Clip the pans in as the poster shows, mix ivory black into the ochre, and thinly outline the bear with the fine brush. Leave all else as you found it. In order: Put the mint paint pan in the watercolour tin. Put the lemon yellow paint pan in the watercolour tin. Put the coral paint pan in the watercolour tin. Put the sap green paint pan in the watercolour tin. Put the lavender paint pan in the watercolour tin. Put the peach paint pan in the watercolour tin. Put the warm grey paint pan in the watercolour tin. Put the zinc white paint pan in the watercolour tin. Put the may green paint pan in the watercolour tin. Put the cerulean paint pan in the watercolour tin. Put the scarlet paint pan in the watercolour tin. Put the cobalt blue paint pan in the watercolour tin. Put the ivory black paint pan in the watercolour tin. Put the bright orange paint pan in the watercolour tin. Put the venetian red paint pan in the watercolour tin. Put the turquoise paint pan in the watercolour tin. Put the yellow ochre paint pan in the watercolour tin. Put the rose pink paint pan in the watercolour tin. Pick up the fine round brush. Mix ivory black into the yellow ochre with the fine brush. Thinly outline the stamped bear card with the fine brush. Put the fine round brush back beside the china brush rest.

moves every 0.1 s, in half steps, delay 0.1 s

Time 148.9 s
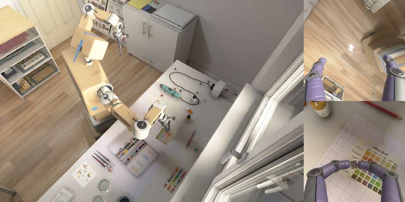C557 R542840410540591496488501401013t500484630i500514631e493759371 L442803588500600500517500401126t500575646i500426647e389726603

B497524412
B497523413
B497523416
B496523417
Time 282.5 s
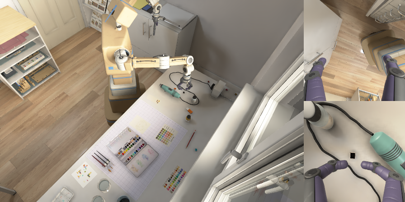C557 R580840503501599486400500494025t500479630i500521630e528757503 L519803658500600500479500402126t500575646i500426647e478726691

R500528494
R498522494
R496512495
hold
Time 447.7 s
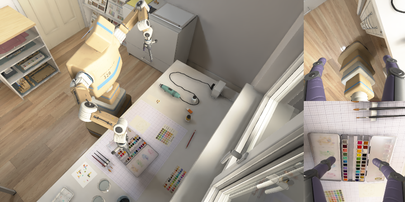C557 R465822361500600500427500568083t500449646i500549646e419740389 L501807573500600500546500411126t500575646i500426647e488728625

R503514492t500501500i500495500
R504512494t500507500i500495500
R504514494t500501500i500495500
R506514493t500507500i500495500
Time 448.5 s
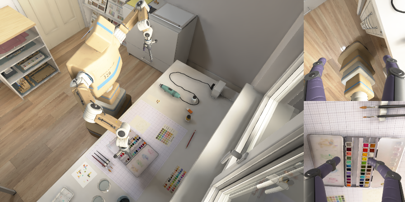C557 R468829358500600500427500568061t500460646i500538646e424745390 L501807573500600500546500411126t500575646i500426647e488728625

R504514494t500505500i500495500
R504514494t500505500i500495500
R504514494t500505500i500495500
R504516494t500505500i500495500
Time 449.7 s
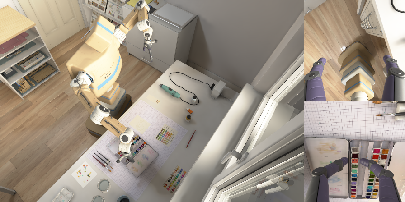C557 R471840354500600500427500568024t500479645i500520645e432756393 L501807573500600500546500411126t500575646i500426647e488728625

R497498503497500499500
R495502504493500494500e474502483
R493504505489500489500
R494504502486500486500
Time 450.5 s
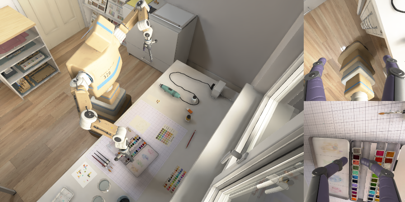C557 R470841354512599488428517567029t500477646i500522646e415754383 L501807573500600500546500411126t500575646i500426647e488728625

R499508503499500496500
R499508503
R496506501
hold
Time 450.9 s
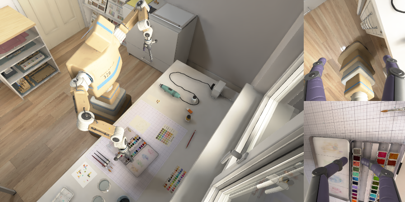C557 R471843354515598486428521567029t500477646i500522646e412756382 L501807573500600500546500411126t500575646i500426647e488728625

hold
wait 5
R500496500
R501496497
R501496497
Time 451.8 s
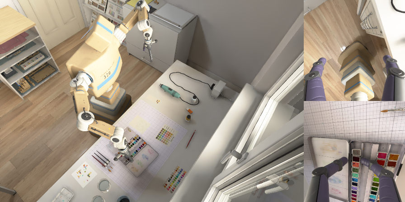C557 R471844354516598486428521567029t500477646i500522646e412756382 L501807573500600500546500411126t500575646i500426647e488728625

hold
R500496500
R500494500
R500492500
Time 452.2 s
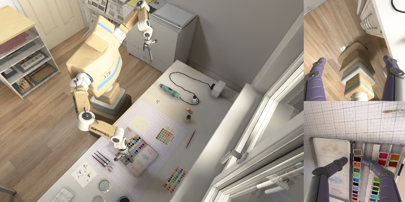C557 R471844353515598486428521567030t500477646i500523646e413756382 L501807573500600500546500411126t500575646i500426647e488728625

R500492500
R500492500i500499500
R500492500
R500492500
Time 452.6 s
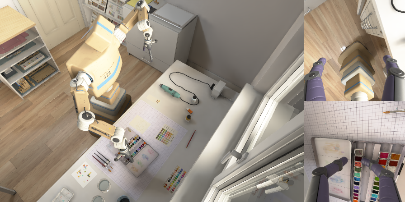C557 R471843353515598486428521567030t500477646i500523647e413755382 L501807573500600500546500411126t500575646i500426647e488728625

R500492500
hold
hold
hold
R496500506
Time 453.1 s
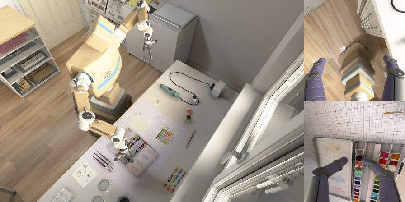C557 R472842352515598486428521567030t500477646i500523647e413755382 L501807573500600500546500411126t500575646i500426647e488728625

R491504510
R492506507
R495506504
hold
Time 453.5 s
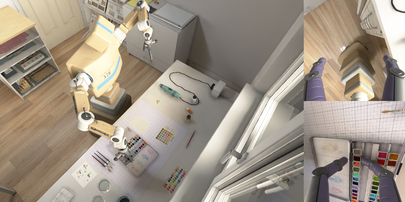C557 R471843353516598486428521567030t500477646i500523647e412756382 L501807573500600500546500411126t500575646i500426647e488728625

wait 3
R498496501
R500496500
R500498500
R500498500
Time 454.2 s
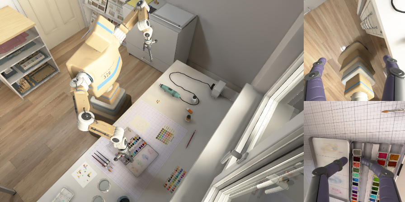C557 R471844353516598486428521567030t500477646i500523647e412756382 L501807573500600500546500411126t500575646i500426647e488728625

R498496501
hold
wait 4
R498498501498500501500
R500500500
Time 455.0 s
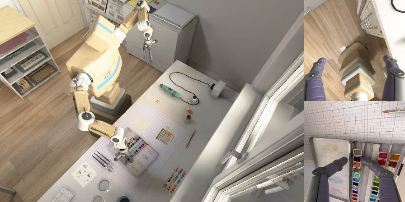C557 R471844353515598486428521567030t500477646i500523647e413756382 L501807573500600500546500411126t500575646i500426647e488728625

R500500500
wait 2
R500498500
R500496500
R499494498
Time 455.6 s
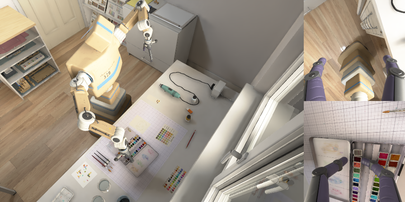C557 R471844353515598486428521567030t500477646i500523647e413756382 L501807573500600500546500411126t500575646i500426647e488728625

R499496498
R500496500i500498500
hold
hold
Ri500497499
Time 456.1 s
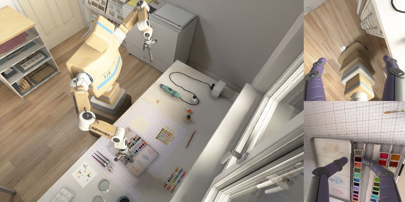C557 R471843353515598486428521566031t500477646i500525647e414756382 L501807573500600500546500411126t500575646i500426647e488728625

hold
R501498502i500496499
hold
hold
hold
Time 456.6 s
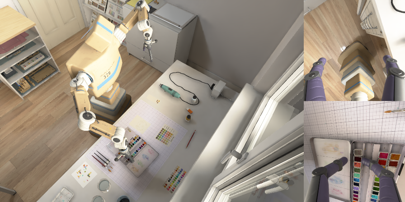C557 R472843353515598485428521566030t500477646i500524647e414756383 L501807573500600500546500411126t500575646i500426647e488728625

R497494503493500494500i500497499
R494490507486500486500
R492490507481500480500i500497499
R494492507483500479500i500499500
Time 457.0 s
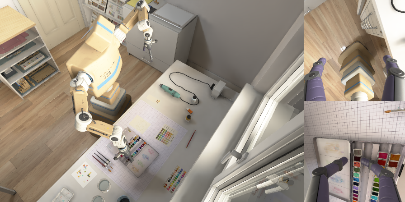C557 R471843353521596479430529565028t500477646i500522646e409756381 L501807573500600500546500411126t500575646i500426647e488728625

R497494503487500484500i500501500
R499496503491500488500i500502501
R500498500
R500498500
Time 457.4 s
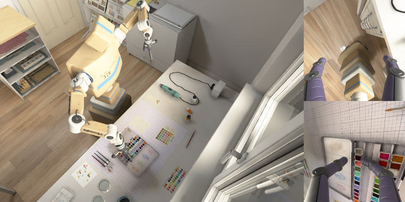C557 R471842353531591471433542562029t500477646i500522646e400757379 L501807573500600500546500411126t500575646i500426647e488728625

hold
R500496500
hold
hold
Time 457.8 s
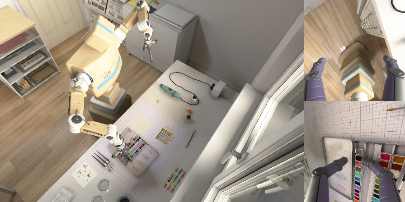C557 R471842353531591471433542562029t500477646i500523647e400757379 L501807573500600500546500411126t500575646i500426647e488728625

hold
R500498500
R502498499
R502496499
R502496499
R504494499
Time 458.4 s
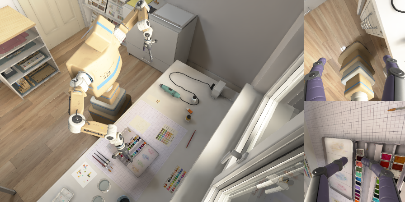C557 R472842353531591471433542562030t500477646i500523647e400757379 L501807573500600500546500411126t500575646i500426647e488728625

R503494497i500499499
R501494497
R501494497i500498499
R502492499i500497499
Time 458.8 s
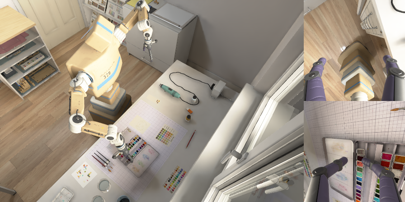C557 R473842352531591471433542562031t500477646i500525647e401757379 L501807573500600500546500411126t500575646i500426647e488728625

R502492499
Ri500499500
hold
R498496501
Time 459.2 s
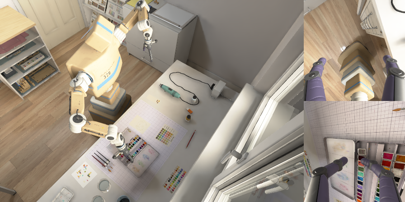C557 R473841351531591471433542562029t500477646i500523646e401757379 L501807573500600500546500411126t500575646i500426647e488728625

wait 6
R498490501508500510500t500502499i500497499
R500484500516500517500t500505498i500493498
R504480499520500522500t500501500i500499500
R502484499520500524500t500502500i500496500
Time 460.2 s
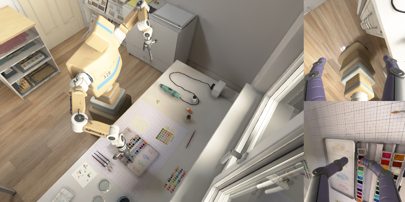C557 R473840351525594476431535564025t500479645i500520645e405755380 L501807573500600500546500411126t500575646i500426647e488728625

R500486500520500524500t500502501i500499501
R496490501522500523500t500503501i500497501
R496492501522502522500t500503501i500497501e621522570
R500488500516502517500t500504500i500496500
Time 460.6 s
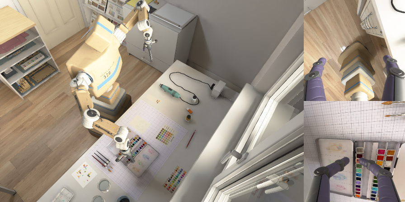C557 R473838351507600494427510568019t500482646i500517646e429755390 L501807573500600500546500411126t500575646i500426647e488728625

R506482500506500509500t500501500i500499500
Rt500504499i500494498
R495496504500500500500t500503500i500498500
Rt500503499i500496499
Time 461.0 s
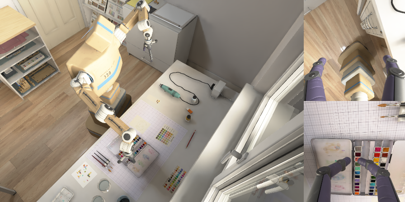C557 R473836351501600498427502568013t500484646i500514646e437759397 L501807573500600500546500411126t500575646i500426647e488728625

Rt500499500i500501500
Rt500503499i500496499 B498500498
R496498501t500499501i500502501 B497499496
Rt500502499i500497499 B497499496
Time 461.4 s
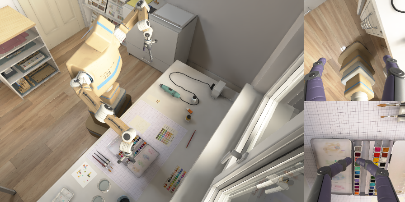C557 R473836351501600498427502568008t500487645i500512646e437759397 L501807573500600500546500411126t500575646i500426647e488728625

Rt500499501i500502501
hold
hold
hold
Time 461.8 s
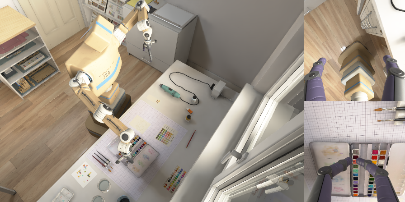C557 R471836351501600498427502569008t500487646i500512646e435759397 L500807572500600500546500411126t500575646i500426647e488728624

hold
R483498505499512498500
R470500506499526498500e467488472
R460500507499534498500e444480456
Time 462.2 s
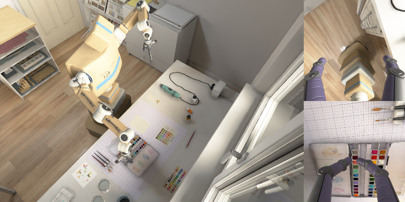C557 R469836351502600498431503573009t500487646i500512646e434759396 L501807572500600500546500411126t500575646i500426647e488728624

R458498508499538498500e430480455
R456496509501540497500
R456498509501540497500
R458496508501538497500
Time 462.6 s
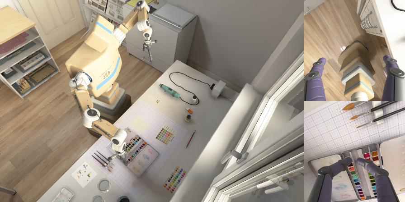C557 R462837352503600497453504588009t500487646i500512646e420755386 L500807572500600500546500411126t500575646i500426647e488728624

R456500509501540497500e444494479
R456500509501540497500
R458500508501540497500
R459498506501540497500e457498489
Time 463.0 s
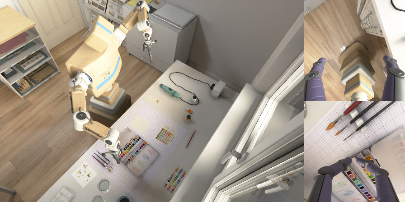C557 R452837353504600496483505598009t500487646i500512646e404754381 L500807572500600500546500411126t500575646i500426647e488728624

R457500506501540497500e458500491
R458500508503540497500e458504493
R458500508503540497500e457504494
R460498507501538497500e459508495
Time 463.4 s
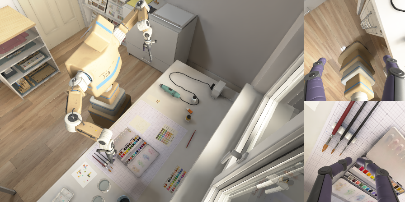C557 R445838354505600496509504600009t500487646i500512646e396754379 L500807572500600500546500411126t500575646i500426647e488728624

R459498506501538497500e460510497
R457500506501540497500
R459502506503540497500
R462504507503540497500
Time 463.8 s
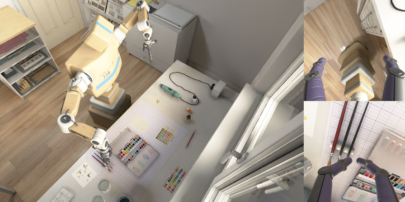C557 R437838355506600495536503593009t500487646i500512646e387756378 L500807572500600500546500411126t500575646i500426647e488728624

R465508505501538497500
R473512507501532497500
R483512505502524499500
R491508504502512499500
